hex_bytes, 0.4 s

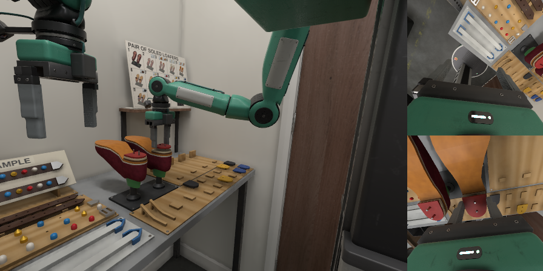R -156 170 742, 0 100 0, 55 0 84, 53. L -227 52 336, 0 100 0, 7 0 100, 110. Base. Camera 353, 1 18 98, 100 -5 0

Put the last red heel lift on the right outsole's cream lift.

8028048598008008006DA800800800800800800000800800800
